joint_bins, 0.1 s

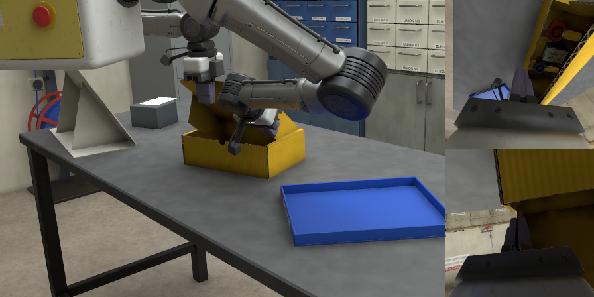R joints 18 55 -60 127 -10 -77 86, 422 -286 119, 75 -21 -63, 26 97 -1, 2. L joints 73 -2 -94 95 72 -88 -6, 380 -138 198, 1 0 -100, 97 -25 1, 0. Torso joints 445. Base. Camera -908 -695 484, 89 36 -28, 36 -93 -7

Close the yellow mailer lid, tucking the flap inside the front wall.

128 128 128 128 127 128 128 55 126 127 127 126 126 129 128 92 128 128 128 128
